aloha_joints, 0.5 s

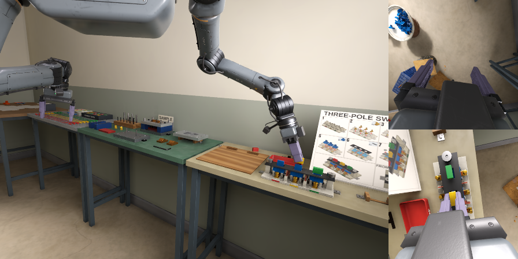R joints 61 4 119 98 43 -21 -57, 142 -637 90, -23 -34 -91, -82 58 0, 14. L joints -23 15 3 129 14 -100 13, 314 358 177, 10 20 -97, 38 -91 -15, 94. Torso joints 609. Base. Camera -573 -210 334, 98 -4 -21, -3 -100 5
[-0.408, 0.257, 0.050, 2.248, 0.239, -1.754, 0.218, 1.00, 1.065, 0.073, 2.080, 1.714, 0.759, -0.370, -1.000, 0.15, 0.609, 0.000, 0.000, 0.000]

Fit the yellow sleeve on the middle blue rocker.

[-0.409, 0.257, 0.050, 2.249, 0.239, -1.753, 0.218, 1.00, 1.055, 0.138, 2.087, 1.668, 0.830, -0.402, -1.055, 0.00, 0.609, 0.000, 0.000, 0.000]
